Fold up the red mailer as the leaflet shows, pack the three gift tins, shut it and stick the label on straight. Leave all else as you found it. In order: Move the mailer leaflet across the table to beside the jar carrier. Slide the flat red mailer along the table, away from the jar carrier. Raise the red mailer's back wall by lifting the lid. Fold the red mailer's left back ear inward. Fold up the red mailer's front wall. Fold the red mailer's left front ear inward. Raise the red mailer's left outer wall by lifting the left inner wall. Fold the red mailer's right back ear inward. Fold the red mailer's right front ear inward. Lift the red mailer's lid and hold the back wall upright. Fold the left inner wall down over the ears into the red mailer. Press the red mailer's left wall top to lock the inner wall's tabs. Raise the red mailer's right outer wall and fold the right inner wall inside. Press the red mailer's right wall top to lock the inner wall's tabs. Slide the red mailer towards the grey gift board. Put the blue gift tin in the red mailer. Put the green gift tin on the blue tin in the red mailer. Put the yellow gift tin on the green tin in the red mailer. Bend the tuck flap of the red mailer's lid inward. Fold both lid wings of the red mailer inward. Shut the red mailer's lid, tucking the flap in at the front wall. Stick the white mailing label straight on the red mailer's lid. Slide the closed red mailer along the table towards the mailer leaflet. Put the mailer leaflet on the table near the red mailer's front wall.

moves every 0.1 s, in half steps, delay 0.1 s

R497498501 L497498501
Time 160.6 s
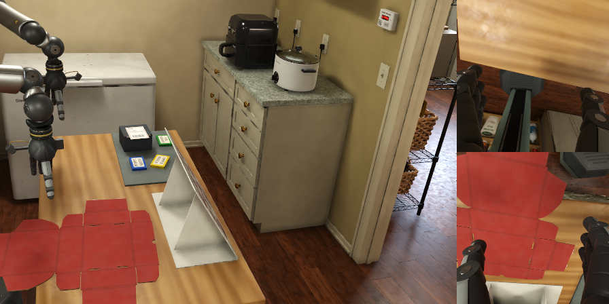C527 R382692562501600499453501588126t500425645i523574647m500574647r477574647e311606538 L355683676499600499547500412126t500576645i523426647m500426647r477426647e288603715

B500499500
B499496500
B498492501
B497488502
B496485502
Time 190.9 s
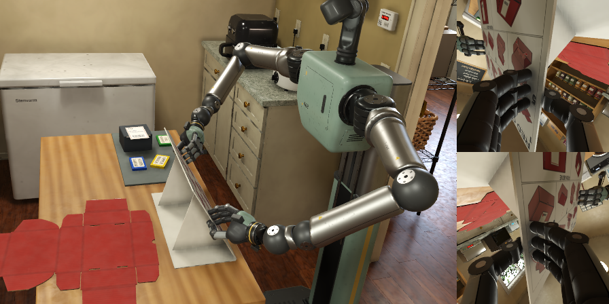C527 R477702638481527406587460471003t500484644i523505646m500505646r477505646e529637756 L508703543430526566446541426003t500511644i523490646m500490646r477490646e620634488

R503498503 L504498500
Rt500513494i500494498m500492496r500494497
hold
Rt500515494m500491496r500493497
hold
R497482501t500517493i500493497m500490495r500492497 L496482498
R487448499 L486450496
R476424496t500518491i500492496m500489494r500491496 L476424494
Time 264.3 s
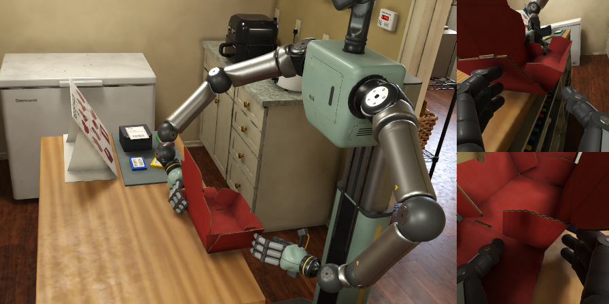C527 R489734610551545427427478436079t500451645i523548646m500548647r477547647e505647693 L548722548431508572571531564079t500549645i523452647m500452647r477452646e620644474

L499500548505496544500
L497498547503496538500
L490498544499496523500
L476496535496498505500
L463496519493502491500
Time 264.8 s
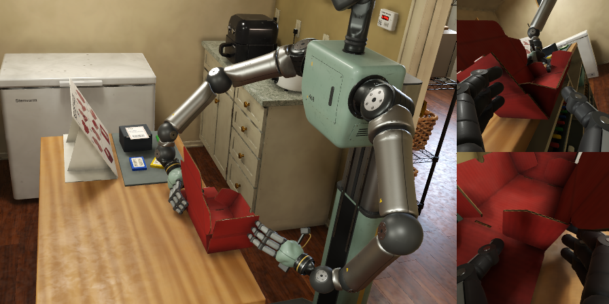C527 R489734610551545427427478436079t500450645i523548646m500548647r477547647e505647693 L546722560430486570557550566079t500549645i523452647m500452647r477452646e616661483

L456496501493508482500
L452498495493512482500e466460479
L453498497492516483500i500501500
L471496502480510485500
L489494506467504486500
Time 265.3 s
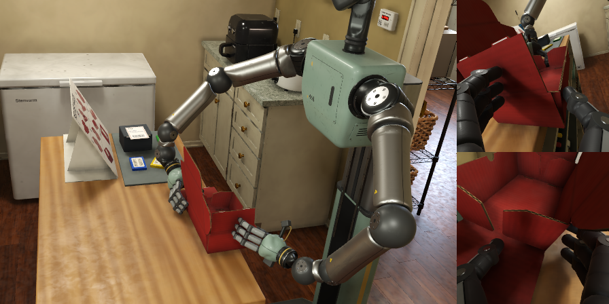C527 R489734610551545427427478436079t500450645i523548646m500548647r477547647e505647693 L535721561436502577569545556080t500550645i523452647m500452647r477452646e608653479

L498492510460500487500t500499500e515440471
L498492510462500488500e518450478
Ri500496501 L499494508475502491500
Lt500498500
L501500503
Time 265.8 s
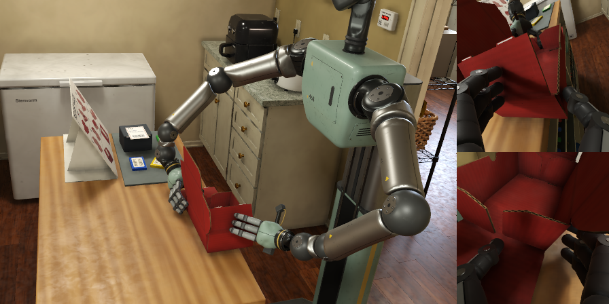C527 R489734610551545427427478436079t500450645i523548647m500548647r477547647e505647693 L534720563438529573574552542080t500550645i523451646m500452647r477452646e610640473

hold
L498500504496500498500
R507514499498494506500 L494496508481500489500i500502500
R508514497498488506500 L493492512463500480500
R508514497499486506500 L489490515451502477500
R508512497499486506500 L490494518449502476500
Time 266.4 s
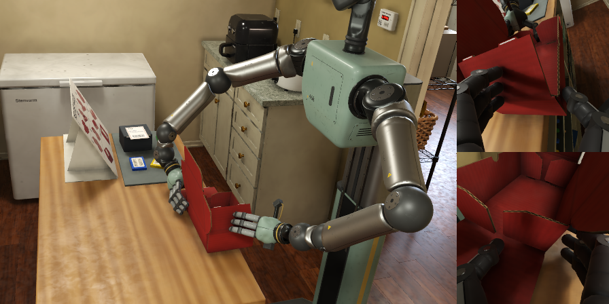C527 R489734610554544428429478433079t500451645i523549647m500548647r477547647e503647690 L533720563440543568578551536080t500550645i523452646m500452646r477452646e610636471

R507512499 L491496520451502477500e431474503
L491496520451504477500e400474515
L492498523450508478500
Ri500493500 L492500523450510480500t500497500i500499500m500501500r500502501
L493504521450510480500r500503501
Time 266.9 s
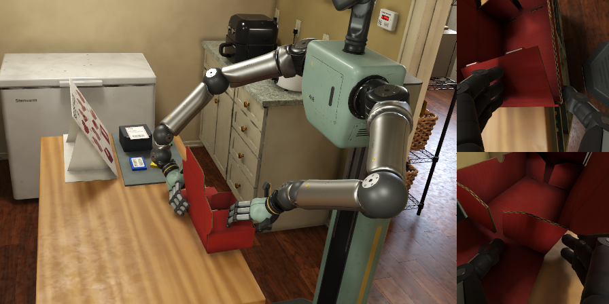C527 R489734609558545432433479429079t500451645i523550647m500548647r477547647e502646686 L532720567454579540588545512081t500550645i523453646m500451646r477450646e592629473

L492508518450506478500r500504501
L487512516452502475500e321462636
Ri500493501 L485516513456500470500t500498501r500505501e354466641
L484522511465498461500e399484622
Rt500497501i500493501 L486530507475496452500e436498592
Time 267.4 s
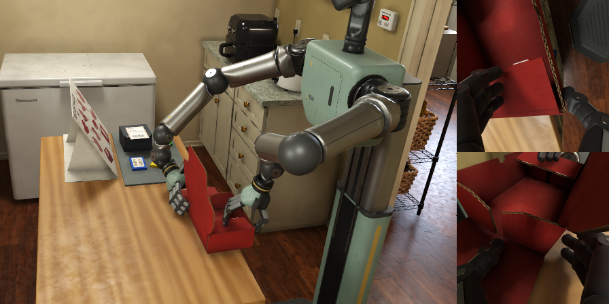C527 R490734609558545432433479429079t500451645i523549646m500548647r477547647e502646685 L530723570474597504596526492080t500550645i523452646m500452646r477451647e550620500

R504514500i500493500 L489534504484496447500
R504518500 L491534505490496448500t500497500
R504520500t500496500 L498528504500498461500
R506522501i500493500 L502522501507498475500
Rt500495500 L503514493506494487500
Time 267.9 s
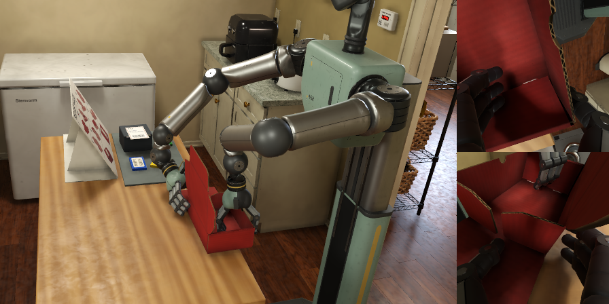C527 R489734609558544432433479429078t500451645i523548647m500548647r477547647e502646685 L529730572516598491598484493081t500550645i523452646m500452646r477453647e539623519

L503506488500488496500t500497500
Rt500495500 L502502486496486498500
L502502486496486500500
L503500484496486500500
Ri500494500 L504500482494484498500r500502499
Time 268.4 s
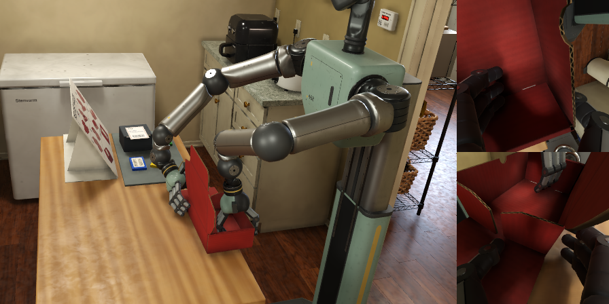C527 R490734609559544432433479429078t500451645i523548647m500548647r477547647e502646684 L529732571522597493598478501079t500548645i523452646m500452646r477452647e539625518

Rt500494500 L503500477494480498500t500501500
L505502474496478498500
L507502473496478498500t500502500r500505500
Rt500493499 L509500475496482500500
Rt500492499 L506500481497488501500r500506500
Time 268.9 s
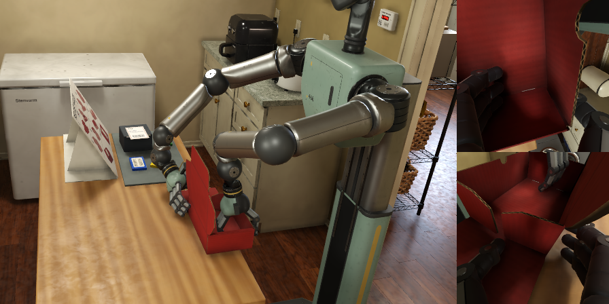C527 R490734608558544432433479429078t500452645i523548647m500548647r477547647e502646684 L530732568523597494596478515079t500549645i523452646m500452646r477450646e541626515

L504500486498492499500
Lr500507501
hold
Rt500491500
Ri500494500 Lr500508500
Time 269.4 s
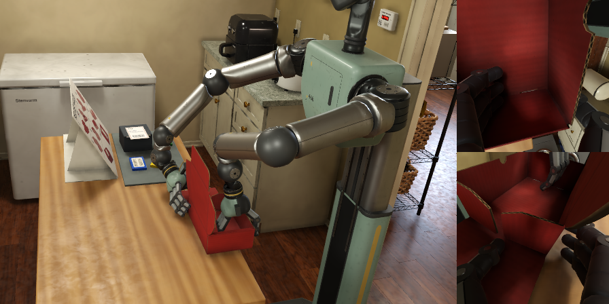C527 R490734608558543431432479429078t500452645i523548646m500548647r477547647e502647685 L530732567523597495596478518080t500550645i523452646m500452646r477450647e542626513

L506498492499496502500
L507476503503502519500r500508500e510480478
Rt500490499 L510450517510510537500r500508500e522466455
L515440515521518553500r500507500e550468421
Ri500496501 L517446505532520557500r500499500e585478389
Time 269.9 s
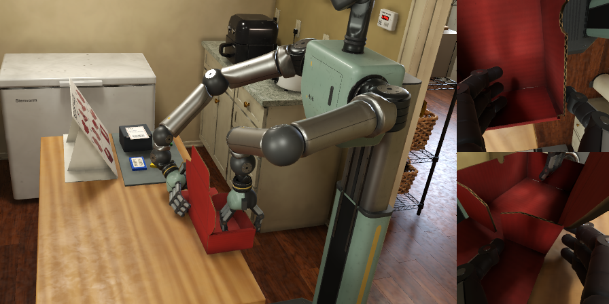C527 R490734608559544432432480429079t500451645i523547646m500548647r477547647e502646684 L531725569503600500599497510080t500550645i523452646m500452646r477457647e544622508

L515458496542518544500r500495500e624494371
L513472490549514528500e655512375
Rt500490500i500496500 L509482489556512522500r500496500
Rt500490500 L505486489564510519500
Ri500497500 L501490487573508517500
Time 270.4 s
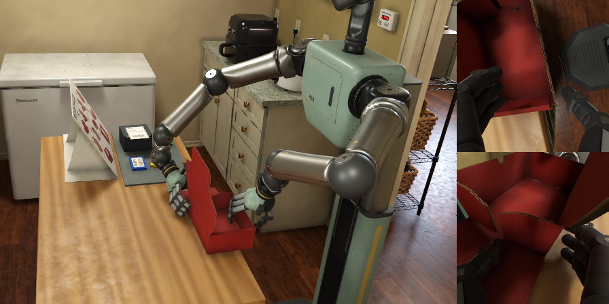C527 R490734608558544432432480429079t500451645i523547647m500548647r477547647e502646684 L534716568474586543596528503080t500550645i523452646m500452646r477453647e578622477

L498494488578500516500
Rt500489500 L497500488578492516500
L497504488580488513500e541552507
Ri500498500 L496510489570488511500e513560515
Rt500489499 L492524492541492507500e493552517
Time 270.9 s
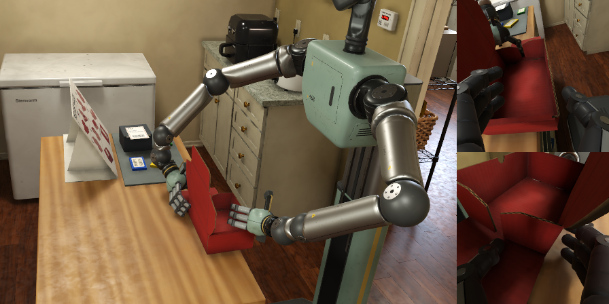C527 R490734608558544432433479429079t500451645i523547647m500548647r477547647e502646684 L533714566461534586591530529080t500550645i523452646m500452646r477452647e607633471

L488536497
L487532499
Rt500489499 L493528501
Ri500499500 L497530501
L501534498t500499500
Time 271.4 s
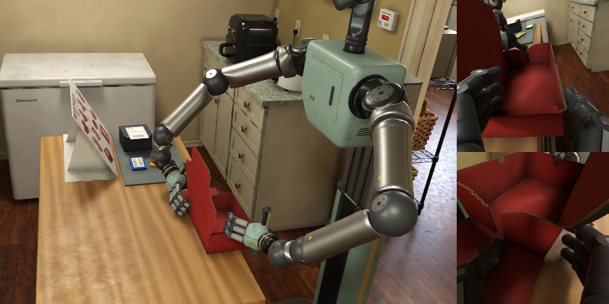C527 R490734608558544432433479429079t500451645i523547647m500548647r477547647e502646684 L531720565459523588589530534081t500551645i523452646m500452646r477451646e604642474

Rt500488499 L502530496
R501522507 Lr500504501
Ri500498500 Lr500506501
Rt500487499 Lr500507501
Lr500508501
Lr500508501
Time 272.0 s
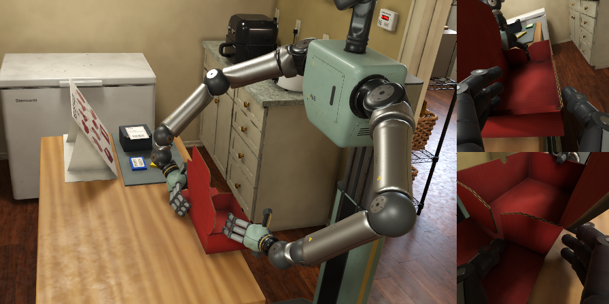C527 R490734608558544432433479429078t500451645i523548646m500548647r477547647e502646683 L531721566458523588588534534080t500550645i523452646m500452646r477448646e604643475

Ri500499500 L504508495502500486500r500509501
L512470497497502488500r500509501
L514440497484508491500r500509501
L509442495457522499500r500504500
R499512517t500489499i500501500 L502468490430536505500r500498500e470418485
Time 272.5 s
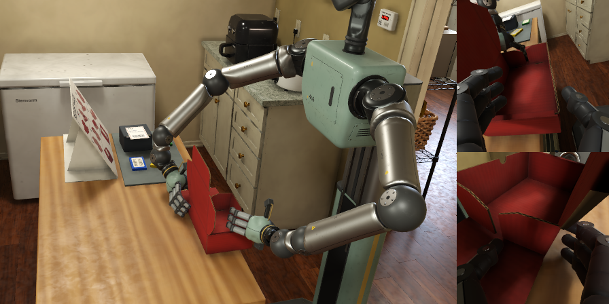C527 R490734608559544432433480429080t500450645i523547646m500548647r477547647e502646684 L532714564462534586590534526080t500550645i523452646m500452646r477456647e607637472

R482484540 L497488486421542507500r500496500e441428496
R467456566t500489499 L494496484418546508500r500496500e416434507
R465440581t500499500 L491498485421550507500e385434524
R482450591496506500500t500507501 L490498483424554504500
R505468598492518492500t500509501 L486498481428560501500
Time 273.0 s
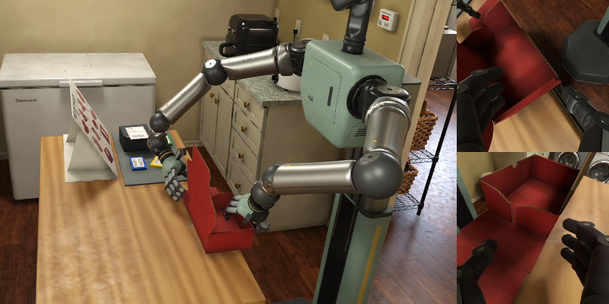C527 R484726622557546431433477429088t500442644i523548646m500548647r477547647e501639692 L531713559488584553585537462080t500550645i523452646m500452646r477453647e591618472

R527486603491526485500 L482498481431562498500
R540498604490532483500 L479498482433564493500
R545502602488536482500 L479506484437564490500e359450633
R546504601488538482500t500502500 L481532488447556492500e385482635
R544502593488536482500e587502581 L488556488459544495500
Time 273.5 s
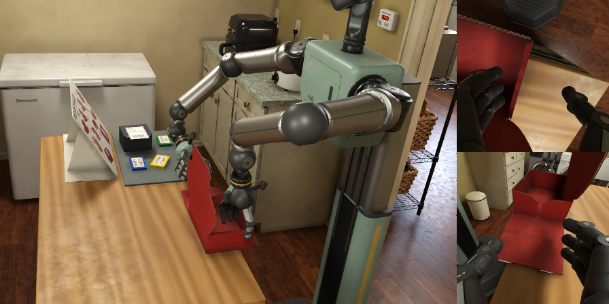C527 R491723650540532414414482453081t500449645i523548646m500548647r477547647e517639720 L526714553506600497547495412080t500550645i523452646m500452646r477453647e553602496

R543502577489530484500t500501500 L498568490477524497500
R538504562490526487500 L501570494
R539512550490524487500 L502568494e494564508
R545524533488522488500 L502544496e499548502
R552538516485522489500 L502522501e499528502
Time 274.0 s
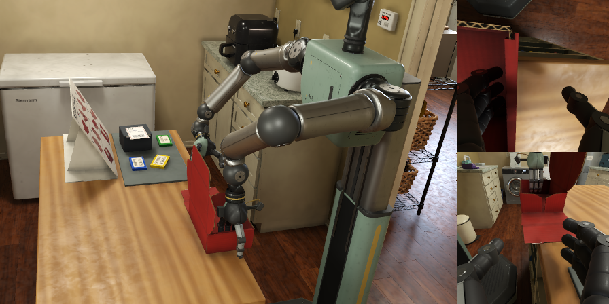C527 R501724668520519404403491478080t500450645i523548646m500548647r477547647e538640737 L525732552507598482533481407080t500550645i523452646m500452646r477453647e541612512

R557546509484522491500 L501512503e502520501
R568554503481524489500 L504512502r500499500e502520501
R577564499478526486500 L505522498r500498500e497516507
R557548494485518489500 L504522495e497518507
R521516496 Li500497501m500497501r500494500
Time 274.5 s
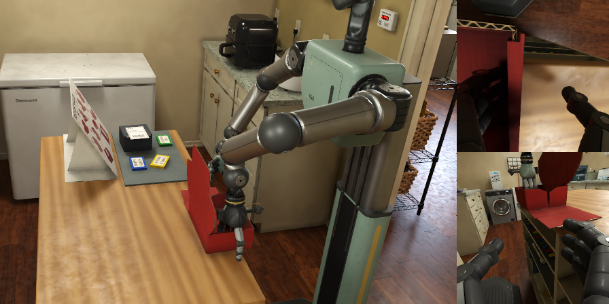C527 R518739670500501400400500500080t500450645i523548646m500548647r477547647e556656737 L524734553505599484533483407077t500550645i523455645m500455646r477456646e542616511

Li500496501m500496501
R499500497500500500500 Li500496502r500493501
Li500495502m500495502r500492501
R502502496
R506526481500502500500 Li500495502m500494502r500491501
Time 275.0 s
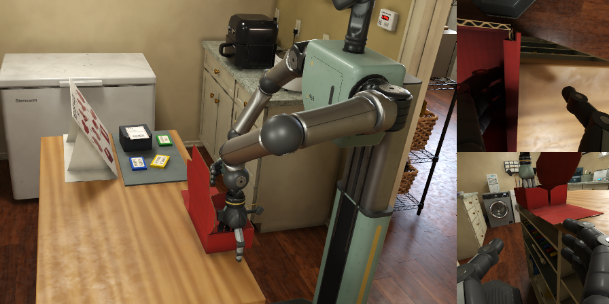C527 R518739670499500400400500501080t500450645i523548646m500548647r477547647e559659737 L525734552506599485533484407078t500550645i523454646m500454646r477455646e543617510

R508552462 Li500494501m500494501
R508550440499502502500 Lr500491500
R504534425 Lm500494501
R503514418 Li500494501m500493501r500491500
R502496420
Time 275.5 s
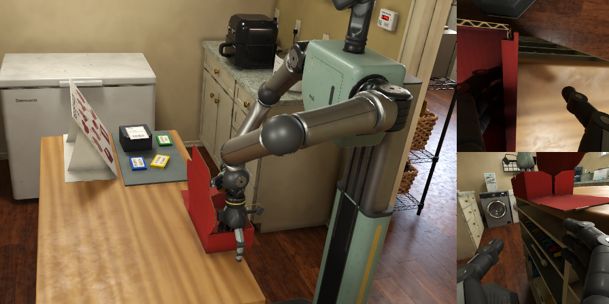C527 R520750656497499400400499503080t500450645i523548646m500548647r477547647e558668728 L525734552505599486532485407079t500550645i523453647m500454647r477454647e543617509

R502462444504504502500 Li500493501m500493500r500491500
R501430472508508506500e518444554 Lm500493500
R502418481511510516500 Lr500490499
R503418469511508524500 Li500493500m500493500
R500430450511504529500 Lm500492500
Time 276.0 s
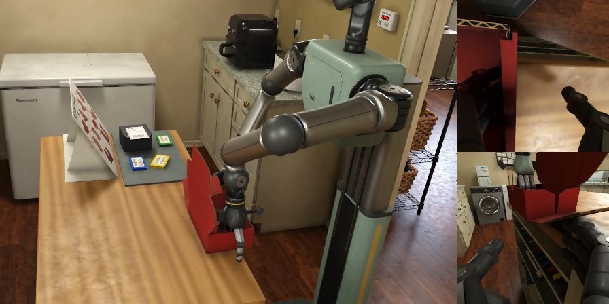C527 R520736644492505400401491508080t500450645i523548646m500548647r477547647e560660736 L525734552506599486532485407079t500550645i523453647m500453647r477452647e543617509

R497444436510500533500
R495460437498500530500 Lr500493500
R493476445485500524500
R496486448478502521500 Lm500492500r500494500
R497486451479504524500 Li500493500
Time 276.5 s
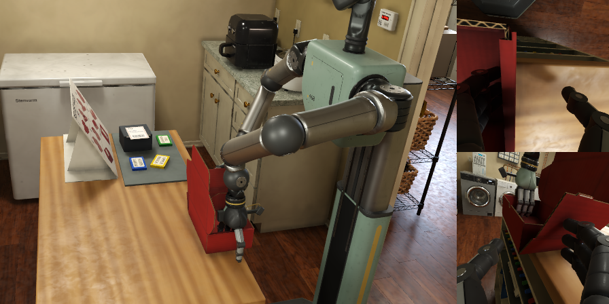C527 R519725629489500401406466510080t500450645i523548646m500548647r477547647e559657738 L525734552506599486532485407079t500550645i523452646m500453647r477450646e543617509

R496486455489502521500
R490488458501500518500 Lr500495501
R483490464509490515500
R477490468512482512500 Li500493501m500492500r500496501
R484492478525486509500
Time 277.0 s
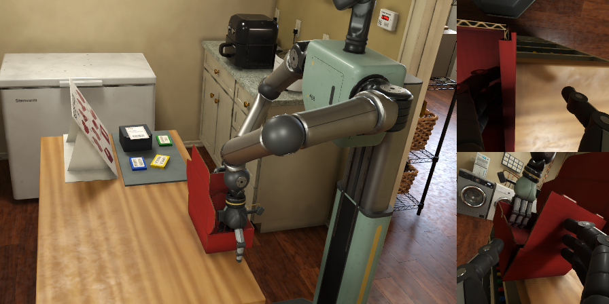C527 R516721617493495400413451509080t500450645i523548646m500548647r477547647e557665732 L525734552505599485532485407079t500550645i523452646m500452646r477450646e543617509

R496494485537496505500 Lm500491500
R503494488544502504500i500500501 Li500492501r500496501
R503496488544502504500 Lr500496501
R504494486548500505500 Lr500497501
R505494485551500507500
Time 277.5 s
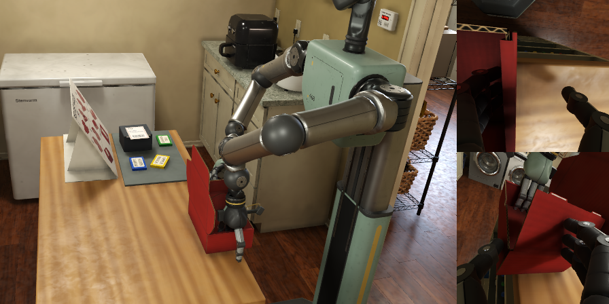C527 R515721614495529404416447488080t500450645i523549647m500548647r477548647e549654736 L525734552505599485532485407080t500550645i523453647m500452647r477451647e543617509

R505494483552500510500 Li500491500
R506494481552498510500 Lm500492500
R508496477554496511500e453514469 Li500490500
R509500475554496511500i500499500r500499500
R508502477552494512500i500500499
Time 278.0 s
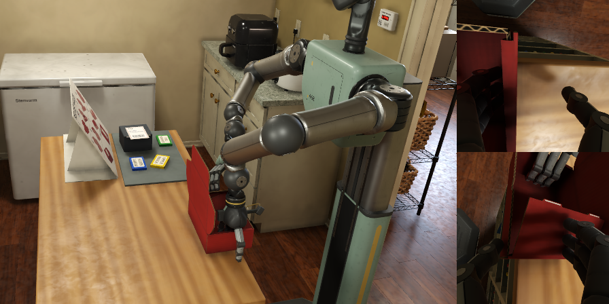C527 R516720611490570429421451464080t500450645i523548647m500548647r477549646e541650735 L525734552505599485532485407080t500550645i523453647m500452647r477451647e543617509

R510504476551490513500 Li500489500r500497501
R510508478552490512500r500497500 Lm500493500
R510510478552494512500r500496500e388524342
R504510482544496508500e388488351 Lr500498500
R503510484534498502500r500495501e402454370
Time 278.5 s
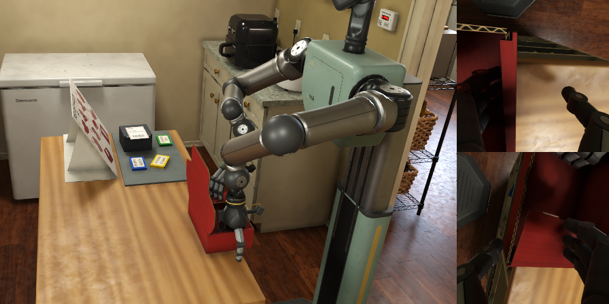C527 R517721607481592465429463440080t500450645i523548646m500548647r477550646e520660708 L525734552505599486532485407081t500550645i523453647m500451647r477451647e543617509

R504512491529500498500e408422386
R502514496529502498500e419408386 Lm500494500r500499500
R498520495535502489500e441418380 Lr500500501
R496528489541502476500e464438382 Li500489500m500495501
R497532488543502466500e482456392 L504522500
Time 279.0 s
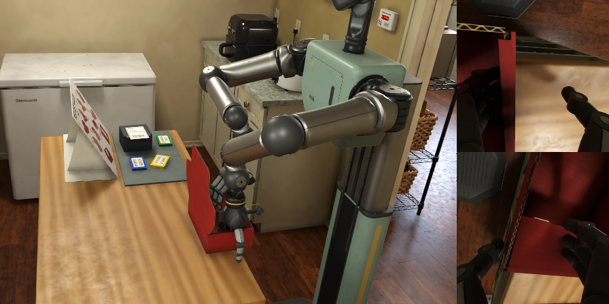C527 R517725605485599493427485433080t500450645i523548646m500548647r477548647e498642676 L525734552505599486532485407081t500550645i523452647m500451646r477450646e543617509

R500534489542502464500e495472402 L504524500r500501501
R502528494527502468500e500478430 L504528500
R504520500511500474500e498482469 L504530500i500489499m500496500
R499512506503504484500e496486494
R495506511502512494500e496486498 Lr500501501
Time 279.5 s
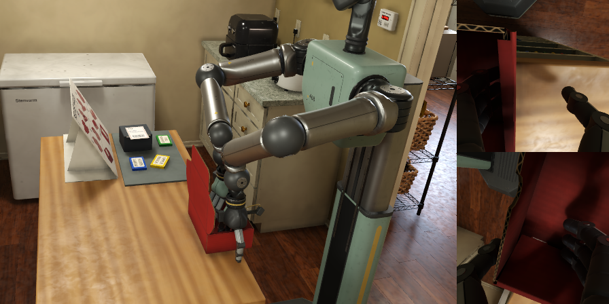C527 R518732604512598518427521434080t500450645i523548646m500548647r477547647e496633655 L525734552504599487532486406080t500550645i523453646m500452646r477452646e543617509

R493502512504514502500e497488501 Li500487500m500495501
R493502510503514503500e497488501
R493498510504514502500e496484498 Li500486500
R492498514506514502500e497486497
R489498519506516502500e497484503 Li500486500
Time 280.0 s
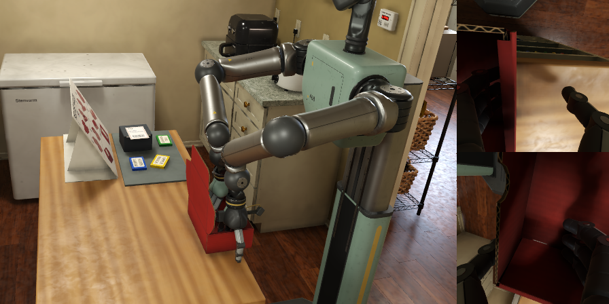C527 R517732606514597519421523444080t500450645i523548646m500548647r477549647e495629654 L524734552504599487532487406081t500550645i523453646m500451646r477451646e544617508

R488498523503520503500i500500501e495486511
R490498524503520503500r500495499
R490498524503518503500i500501501r500494499
R492500518503514503500 Lr500502501
Rr500493500 Lm500497501
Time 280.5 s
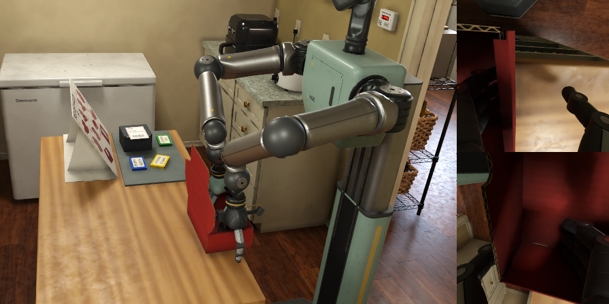C527 R515732609516597518414522455080t500450645i523548647m500548647r477550646e494627657 L524734552504599488532487406082t500550645i523452646m500450646r477451646e544617508

Ri500501500r500493500 Lm500498502
Lr500503502
Rr500492500
Li500488500m500499502r500504501
R497498512501504503500 Lr500504501
R504478502488498512500i500502499r500491500 Li500489500
R512452492473488523500 Lm500499501r500504501
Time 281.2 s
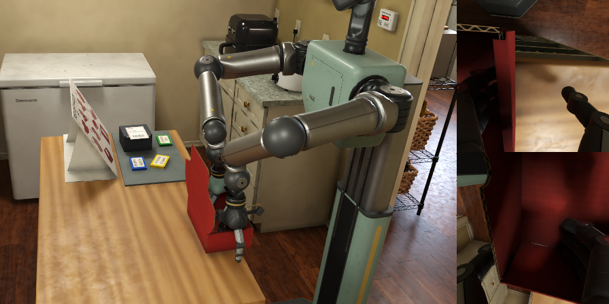C527 R515732609515597518413522455080t500450645i523548647m500548647r477550646e494627658 L524734552504599488532487406081t500550645i523451646m500451647r477451647e544617508

R514438493455480528500i500500499 Lr500504501
R508442501442476529500i500499500r500502500 Li500489500m500499501r500504501
R503456508437480514500r500505500e527486678
R499470513441484494500r500506500e553498689
R495478511441486481500 Li500489500m500499501
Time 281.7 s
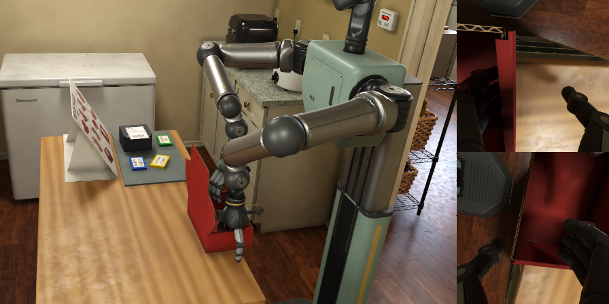C527 R517719608495597476422482441080t500450645i523548646m500548647r477544646e495621688 L524734553504599488532487406080t500550645i523452647m500452647r477452647e544617508

R493484510435488474500
R491488511429492467500
R489492510426500464500
R490498509425508461500e553540545
R491502507428512460500 Li500488500r500503500
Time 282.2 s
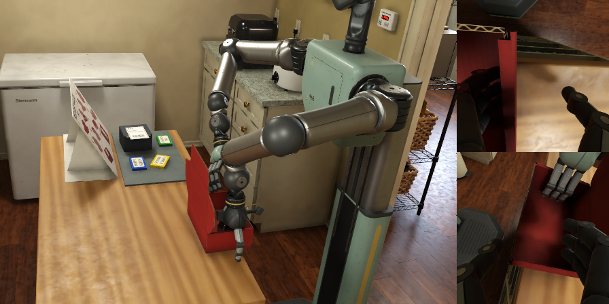C527 R517714610519565426419468451080t500450645i523548646m500548647r477548646e517628725 L524734553504599487532487406080t500550645i523452647m500452647r477452647e544617508

R491510505439512465500
R487524499466508479500
R487536494 Lm500498501
R488534493
R493528495
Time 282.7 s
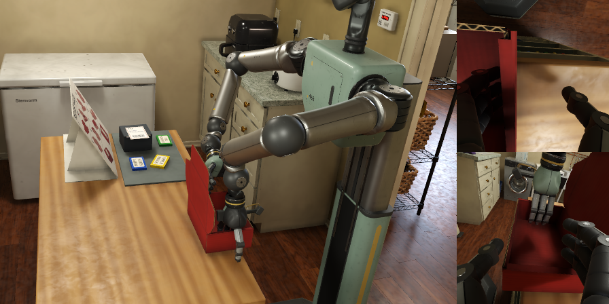C527 R514718611523524406409472470080t500450645i523548646m500548647r477548646e521640725 L524734553505599488532487406080t500550645i523452647m500452647r477452646e544617508

R499528497
R502530501 Li500487500
R501528503 Lm500498501
Rr500497501
Rr500496501 Lr500502501
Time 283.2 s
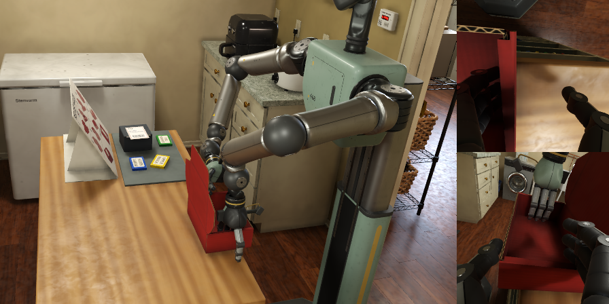C527 R513722610522523405410468471080t500450645i523548646m500548647r477551646e521643722 L524734553505599487532486406080t500550645i523452646m500452646r477453647e543617509

Rr500495501
Rr500494501
Rr500493501 Lr500501501
R497516503r500492501 L507526494i500488500
R497510503 L507516494
R493504506503500488500r500492501 L502508496r500501500
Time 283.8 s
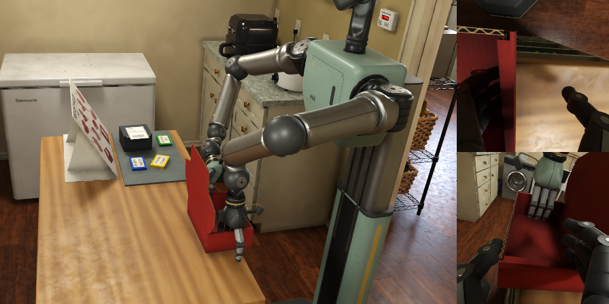C527 R513722610522524405410467471080t500450645i523548646m500548647r477550646e521643722 L524734553505599487533486406081t500550645i523451647m500451647r477452647e543617509

R479504517 L487508510
R464506528r500494501 L468510523
R450508539e494492498 L453510534i500492500m500500501r500501500
R443510547503502493500t500503500r500497500e494492498 L441510540i500494500m500499500r500499500
R436510551e496494498 L437510545494500499500i500497500
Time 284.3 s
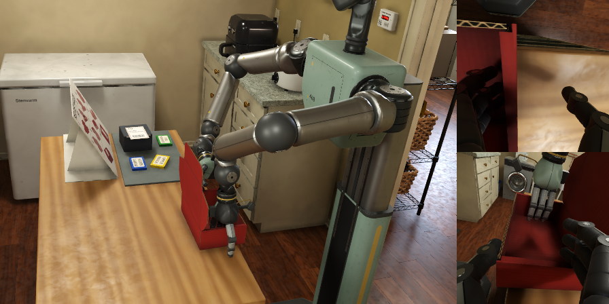C527 R505721615523523406410469470082t500448645i523548646m500548647r477545647e520641723 L517733558506599485532484407079t500550645i523445646m500452647r477453647e540618515

R436510553502504494500r500498500 L437510545i500499500
R436510553t500504499 L438510543i500501501
R440510548r500499499 L442510538i500502501
R447510542r500499499 L451510533494500499500i500503501
R461510535t500504500r500499499 L464510523i500505501r500499500
